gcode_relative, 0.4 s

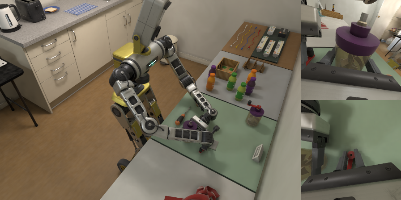R 550 -79 26, -2 50 -87, 100 4 0, 22. L 422 -93 54, -32 -93 -18, -94 33 0, 79. Base. Camera 701 -888 1079, -41 61 -68, 83 56 0

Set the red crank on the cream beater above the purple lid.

T1 G91 G1 X-13.9 Y-3.8 Z78.0 A0.3 B0.0 C1.6 S0.0
T2 G91 G1 X0.0 Y0.0 Z0.0 A0.0 B0.0 C0.0 S68.6
